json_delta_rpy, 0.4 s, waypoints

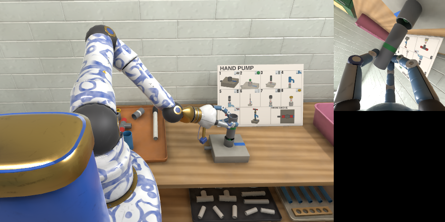R 390 -413 922, 27 -90 -34, 95 30 -3, 23, tips 0 -34 151, 7 9 148, -8 9 148. Base. Camera -340 -145 1442, 84 -3 -54, -4 -100 -1

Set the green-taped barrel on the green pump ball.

{"arm": {"position": {"x": 0.7, "y": 1.0, "z": -3.8}, "rotation": {"roll": 0.3, "pitch": -0.2, "yaw": 0.0}, "grip": 0.06, "thumb": {"thumb_x": 0.0, "thumb_y": 20.6, "thumb_z": -5.8}, "index": {"index_x": -3.2, "index_y": -11.4, "index_z": -3.8}, "middle": {"middle_x": 3.7, "middle_y": -12.7, "middle_z": -4.4}}, "base": {"forward": 0.5, "left": -0.5, "turn_left": 0.0}}
